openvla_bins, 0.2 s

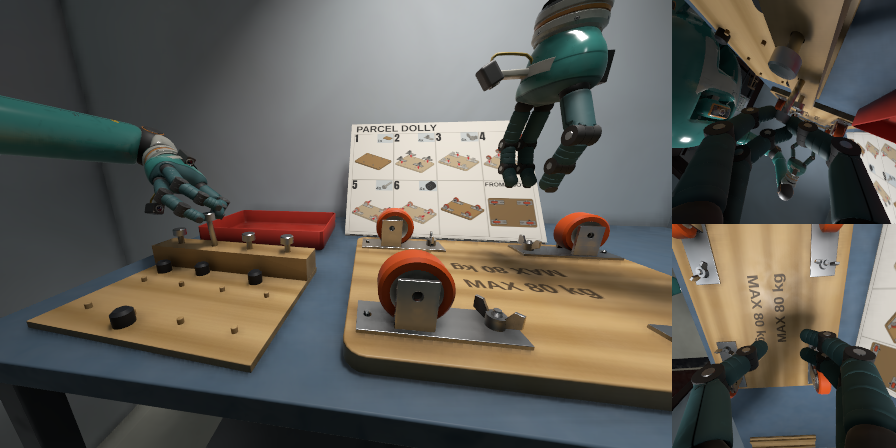R 251 -61 284, -1 97 26, 15 -25 96, 36, tips 0 -27 146, 12 26 147, -12 26 147. L -188 -20 335, 73 55 -41, 40 15 91, 0, tips 0 10 144, 12 -16 147, -12 3 142. Base. Camera 159, 0 -97 -25

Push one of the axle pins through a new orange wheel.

128 128 128 128 128 128 72 128 128 128 128 128 128 128 128 128 128 108 123 128 128 128 0 128 128 128 128 128 128 128 128 128 128 128 128
